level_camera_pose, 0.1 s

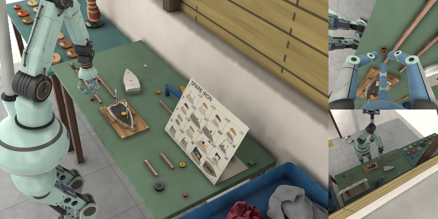R -379 1183 1607, 0 100 0, 85 0 53, 25, tips 0 -21 146, 18 10 146, -18 10 146. Base. Camera 1246, 0 63 78, 100 0 0
R405796652500600500585500553025t500500500i500500500m500500500 B500500500

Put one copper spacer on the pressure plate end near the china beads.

R405797652500600500585500553025
